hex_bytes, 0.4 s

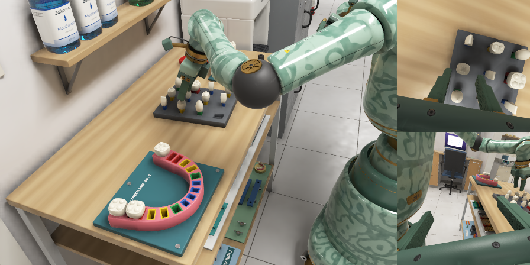R 413 453 1029, -49 10 -87, -82 -41 41, 110. L -74 498 846, -34 93 11, 32 0 95, 42. Camera 589, -4 61 79, 100 7 0

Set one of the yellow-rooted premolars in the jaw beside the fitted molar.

8008008008008008000008137F68988008008009D8
